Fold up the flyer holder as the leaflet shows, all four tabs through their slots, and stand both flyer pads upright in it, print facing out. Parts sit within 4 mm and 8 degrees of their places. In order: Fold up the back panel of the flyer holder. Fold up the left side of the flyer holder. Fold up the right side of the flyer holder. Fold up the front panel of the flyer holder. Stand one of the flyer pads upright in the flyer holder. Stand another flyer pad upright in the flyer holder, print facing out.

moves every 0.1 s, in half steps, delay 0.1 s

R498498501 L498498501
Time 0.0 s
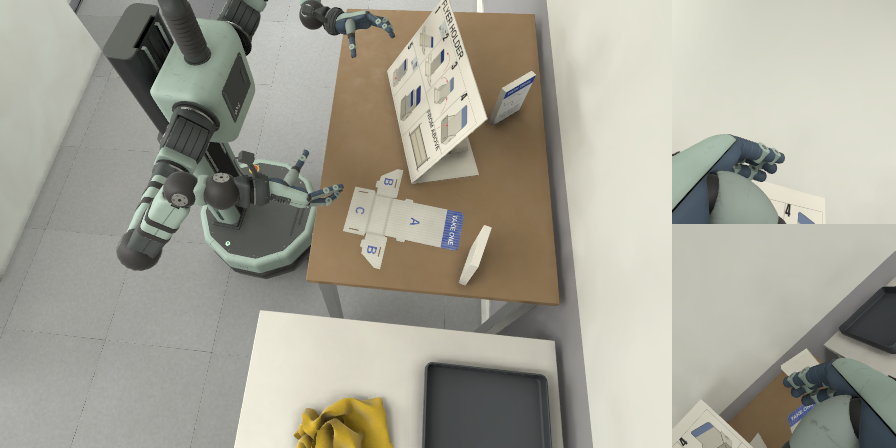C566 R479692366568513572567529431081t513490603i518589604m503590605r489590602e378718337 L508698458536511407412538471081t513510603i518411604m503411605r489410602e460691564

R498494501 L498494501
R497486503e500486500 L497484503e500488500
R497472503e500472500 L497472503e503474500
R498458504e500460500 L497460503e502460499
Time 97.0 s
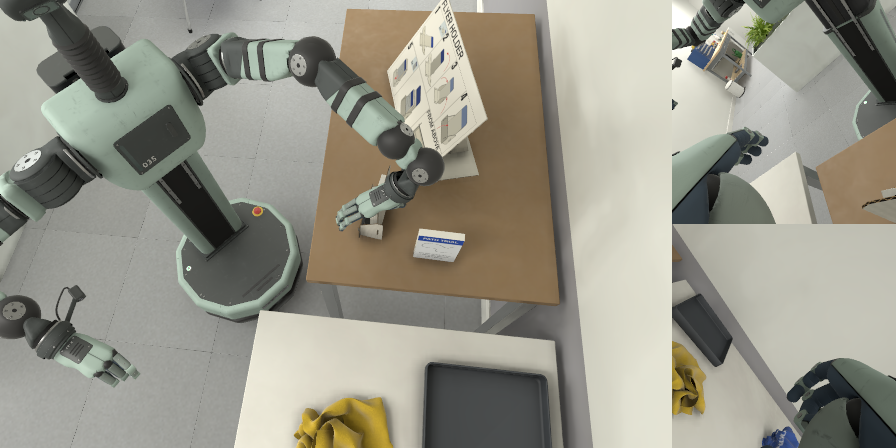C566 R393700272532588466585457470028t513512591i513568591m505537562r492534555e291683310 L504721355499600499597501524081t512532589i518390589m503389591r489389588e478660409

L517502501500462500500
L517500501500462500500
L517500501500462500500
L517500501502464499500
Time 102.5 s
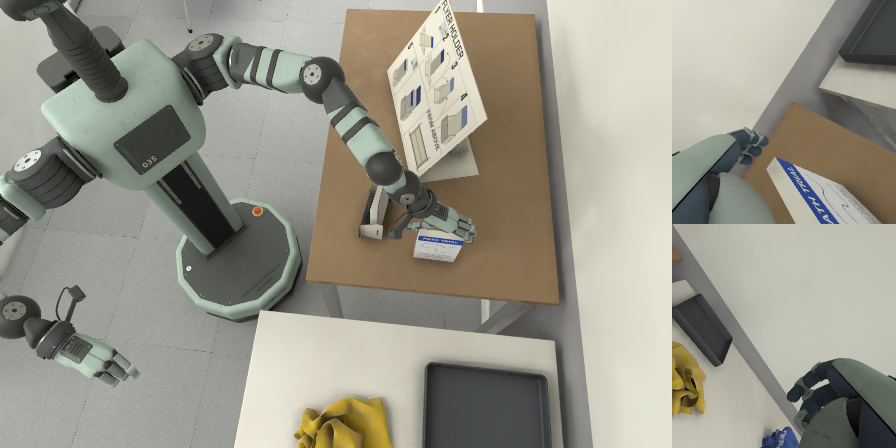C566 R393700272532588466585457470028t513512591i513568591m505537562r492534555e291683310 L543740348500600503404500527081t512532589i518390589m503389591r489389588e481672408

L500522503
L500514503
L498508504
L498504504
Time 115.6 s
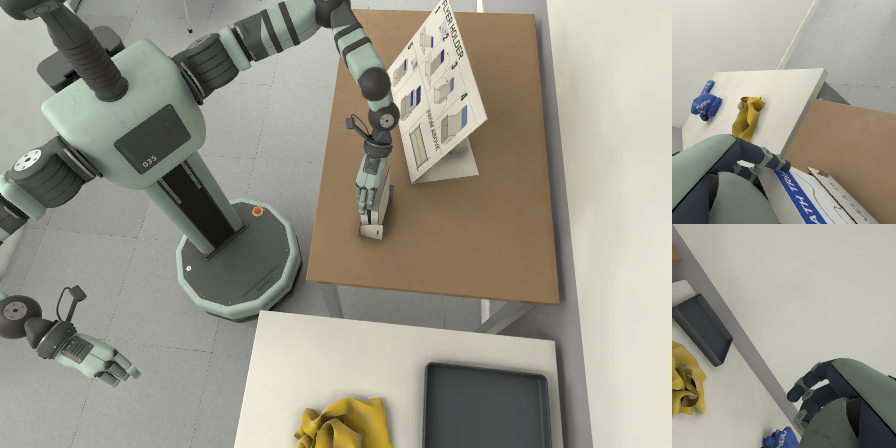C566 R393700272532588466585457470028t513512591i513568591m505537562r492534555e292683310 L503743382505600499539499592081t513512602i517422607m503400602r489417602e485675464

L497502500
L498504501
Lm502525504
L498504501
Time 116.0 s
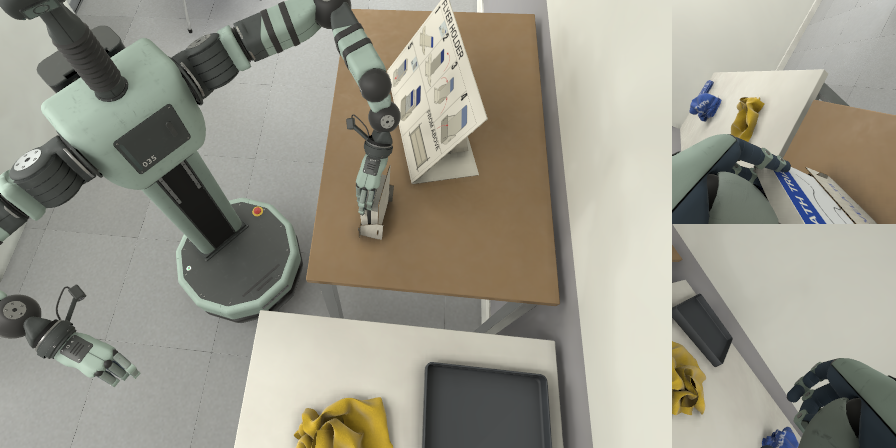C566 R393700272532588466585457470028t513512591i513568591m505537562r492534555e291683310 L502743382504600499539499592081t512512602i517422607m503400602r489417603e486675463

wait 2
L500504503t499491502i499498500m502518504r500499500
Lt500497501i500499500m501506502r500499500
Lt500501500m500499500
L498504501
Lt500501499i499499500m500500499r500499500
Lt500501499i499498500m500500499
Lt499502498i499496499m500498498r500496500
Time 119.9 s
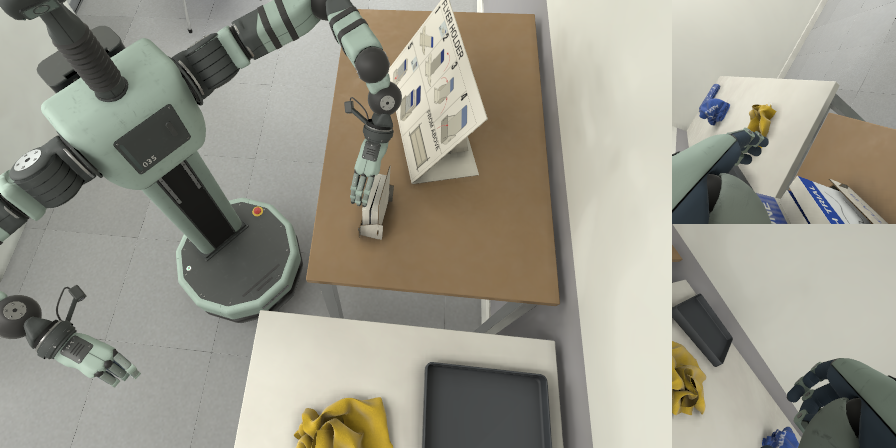C566 R393700272532588466585457470028t513512591i513568591m505537562r492534555e291683310 L502726382504600499539500592081t513531588i517390590m503389591r490389588e484670464

L484436546
L483446547
L486462536
L491474524
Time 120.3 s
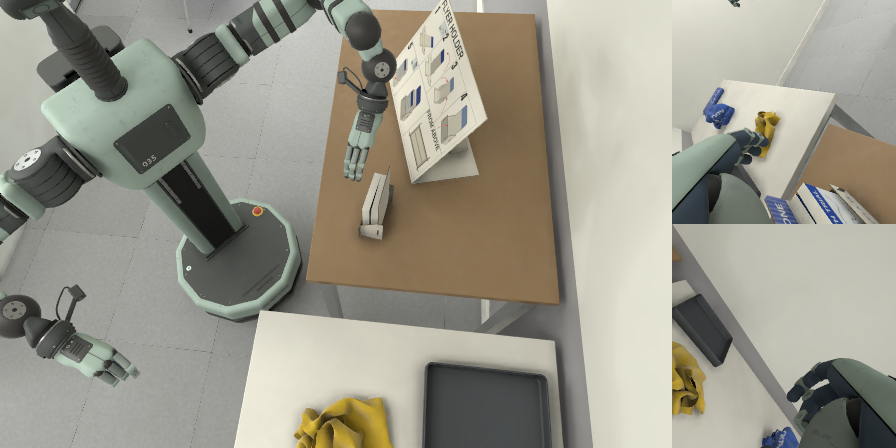C566 R393700272532588466585457470028t513512591i513568591m505537562r492534555e291683310 L499713391504600498539500592081t513531588i517390590m503389591r490389588e481669471

L495488512
hold
hold
hold
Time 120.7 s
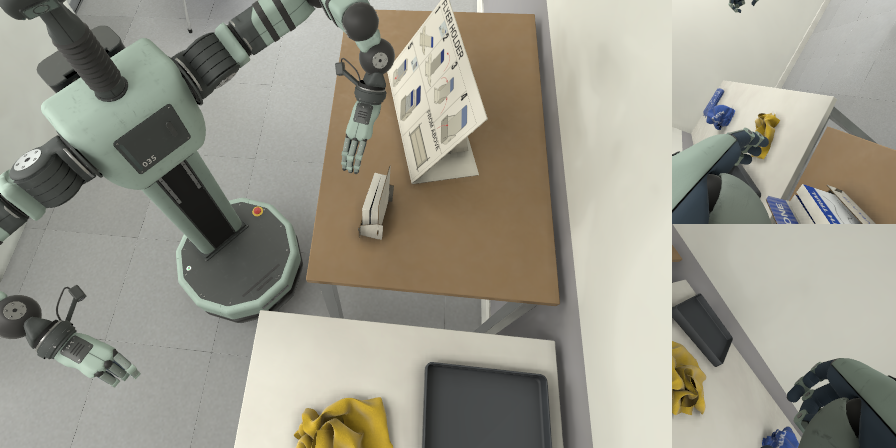C566 R393700272532588466585457470028t513512591i513568591m505537562r492534555e292683310 L498711393504600499539500592081t513531588i517390590m503389591r490389588e480669473

hold
hold
hold
hold
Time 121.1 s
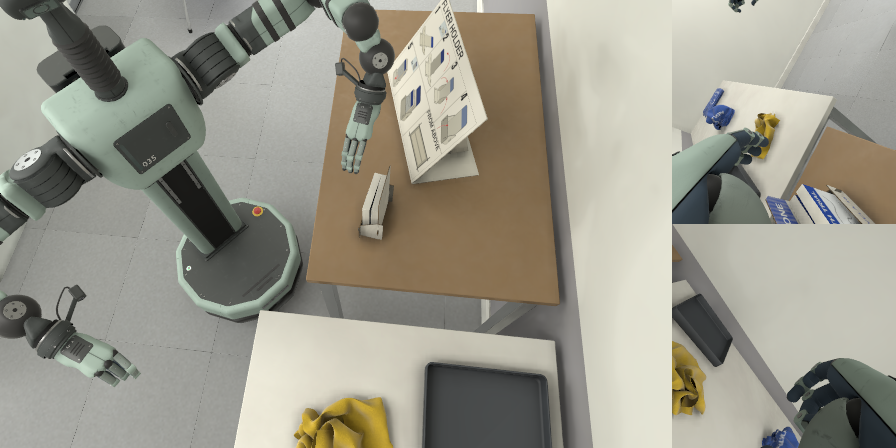C566 R393700272532588466585457470028t513512591i513568591m505537562r492534555e292683310 L498711393504600499539500592081t513531588i517390590m503389591r490389588e480669473

hold
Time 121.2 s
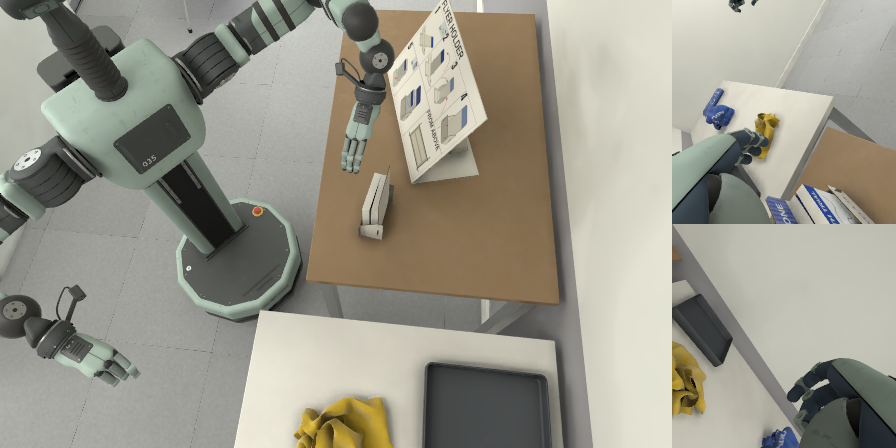C566 R393700272532588466585457470028t513512591i513568591m505537562r492534555e292683310 L498711393504600499539500592081t513531588i517390590m503389591r490389588e480669473

L498498501
done
